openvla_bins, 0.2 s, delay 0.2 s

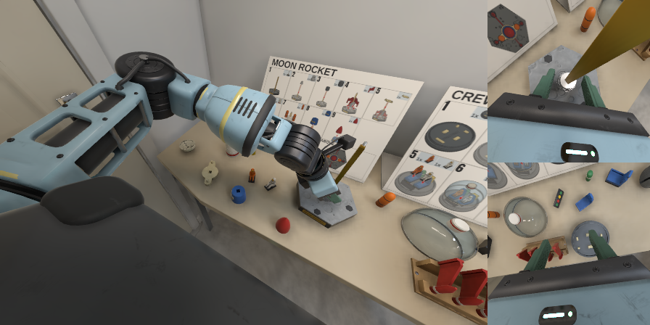R 560 183 222, 13 46 88, 87 37 -32, 74. L 236 72 441, 64 48 60, 6 75 -66, 52. Base. Camera 442, 0 -66 -75

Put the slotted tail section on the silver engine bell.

159 136 131 141 160 150 172 110 116 103 127 107 137 121 128 128 128
